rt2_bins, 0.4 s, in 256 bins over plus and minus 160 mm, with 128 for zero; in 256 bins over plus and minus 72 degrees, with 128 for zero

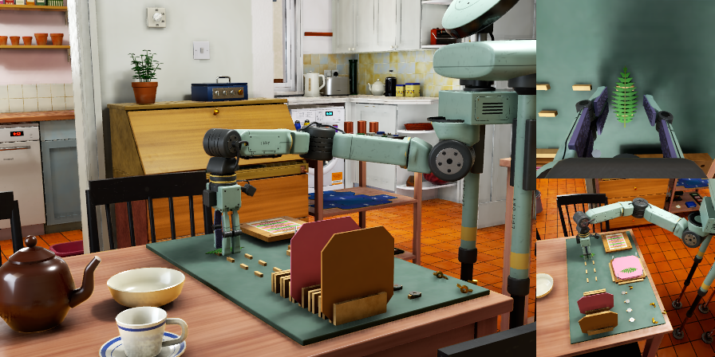R 834 78 786, 1 0 -100, 39 -92 0, 54. Base. Camera 946 1600 1199, -14 -98 -16, -99 15 -2

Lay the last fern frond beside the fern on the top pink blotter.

0 128 128 128 128 128 128 167 128 128 128
